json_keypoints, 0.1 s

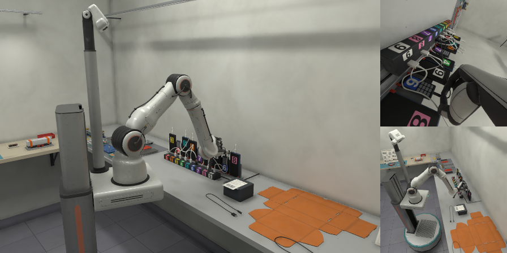R 714 328 934, 94 22 -27, -22 98 3, 0, tips 23 56 155, 27 74 158, 10 64 89, -15 61 80, -31 59 72. Base. Camera -145 -1293 1538, 35 91 -24, 93 -36 -1
{"arm": {"points": [601.1, 302.0, 966.4, 715.8, 318.6, 933.7, 711.4, 338.1, 934.2], "thumb": [23.3, 56.2, 155.4], "index": [26.5, 74.1, 157.5], "middle": [9.7, 64.1, 88.6], "ring": [-14.8, 60.9, 79.5], "little": [-31.3, 59.4, 72.0]}, "base": [0.0, 0.0, 0.000]}

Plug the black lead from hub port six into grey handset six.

{"arm": {"points": [601.0, 304.6, 968.0, 716.0, 319.6, 935.7, 711.8, 339.2, 936.0], "thumb": [25.3, 65.7, 150.0], "index": [28.4, 65.8, 152.1], "middle": [9.6, 64.2, 88.5], "ring": [-14.3, 61.5, 79.5], "little": [-30.6, 59.3, 72.5]}, "base": [0.0, -0.1, 0.000]}
